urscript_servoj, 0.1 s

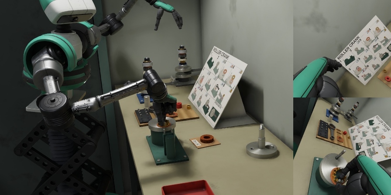R joints 41 63 -30 104 99 -76 -52, 466 -248 115, 0 3 -100, 23 97 3, 5, tips 15 32 124, 15 60 125, 7 44 69, -10 41 62, -21 40 56. L joints 105 71 -60 112 82 -94 38, 480 294 384, 0 -1 -100, -100 1 0, 96, tips 15 12 123, 21 -106 124, 4 -106 125, -13 -107 122, -28 -104 102. Torso joints 228. Base. Camera 581 -1564 660, -12 94 -32, 99 10 -8
servoj([0.7150, 1.1005, -0.5177, 1.8077, 1.7337, -1.3278, -0.9028]) # right
rq_move(241) # right
set_thumb([0.015, 0.032, 0.124]) # right
set_index([0.015, 0.060, 0.125]) # right
set_middle([0.007, 0.044, 0.069]) # right
set_ring([-0.010, 0.041, 0.062]) # right
set_little([-0.021, 0.040, 0.056]) # right
servoj([1.8334, 1.2402, -1.0421, 1.9491, 1.4346, -1.6429, 0.6564]) # left
rq_move(0) # left
set_thumb([0.015, 0.012, 0.123]) # left
set_index([0.021, -0.106, 0.124]) # left
set_middle([0.004, -0.106, 0.125]) # left
set_ring([-0.013, -0.107, 0.122]) # left
set_little([-0.028, -0.104, 0.102]) # left
set_torso([0.228])
set_base([0.000, 0.000, 0.0000])

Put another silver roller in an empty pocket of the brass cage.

rq_move(240) # right
set_index([0.015, 0.061, 0.125]) # right
set_middle([0.007, 0.044, 0.071]) # right
set_ring([-0.010, 0.041, 0.064]) # right
set_little([-0.021, 0.040, 0.059]) # right
set_base([0.000, 0.000, -0.0004])
